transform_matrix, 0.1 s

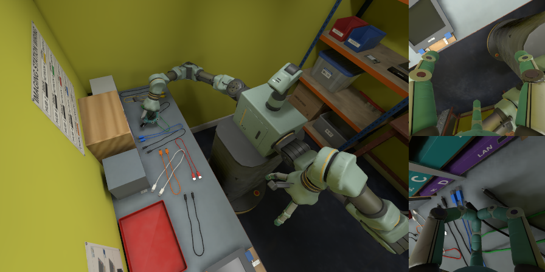R 516 -381 846, 47 27 -84, -72 -42 -55, 3, tips 0 -9 131, 10 4 132, -8 4 132. L 270 334 1126, 0 0 -100, 0 -100 0, 142, tips 0 82 147, 71 -41 147, -71 -41 147. Base. Camera 630 325 1714, -34 -45 -82, -86 50 9
right matrix: 0.501 -0.724 0.474 0.516 -0.866 -0.421 0.271 -0.381 0.003 -0.546 -0.838 0.846; gripper: 0.003; thumb: 0.000 -0.009 0.131; index: 0.010 0.004 0.132; middle: -0.008 0.004 0.132
left matrix: 1.000 0.000 0.001 0.270 0.000 -1.000 0.003 0.334 0.001 -0.003 -1.000 1.126; gripper: 0.142; thumb: 0.000 0.082 0.147; index: 0.071 -0.041 0.147; middle: -0.071 -0.041 0.147
base: 0.000 0.000 0.000

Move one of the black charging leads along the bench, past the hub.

right matrix: 0.512 -0.706 0.490 0.516 -0.859 -0.420 0.294 -0.348 -0.002 -0.571 -0.821 0.879; gripper: 0.000; thumb: 0.000 -0.008 0.130; index: 0.005 0.003 0.130; middle: -0.004 0.002 0.130
left matrix: 1.000 0.000 0.001 0.270 0.000 -1.000 0.001 0.334 0.001 -0.001 -1.000 1.126
